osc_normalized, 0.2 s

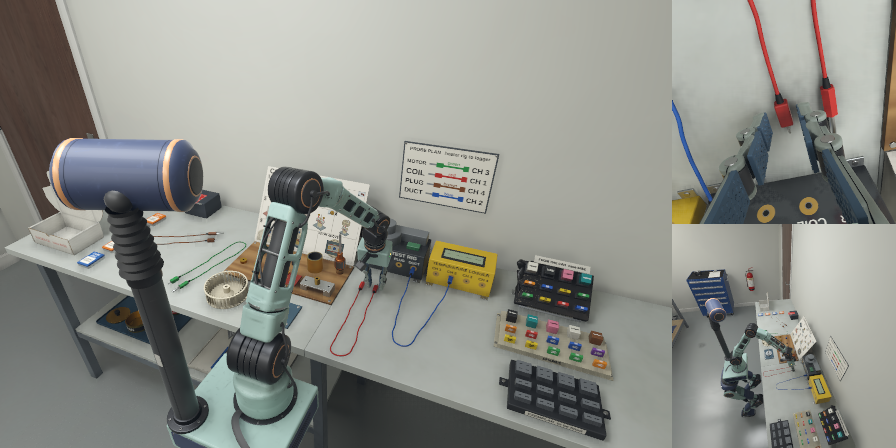R 548 -107 40, 22 1 -98, -4 100 0, 29. Base. Camera -459 -379 909, 79 32 -53, 38 -92 0

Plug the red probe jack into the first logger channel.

[0.006, 0.002, -0.078, 0.003, 0.001, -0.004, 0.58, 0.000, 0.000, 0.000]
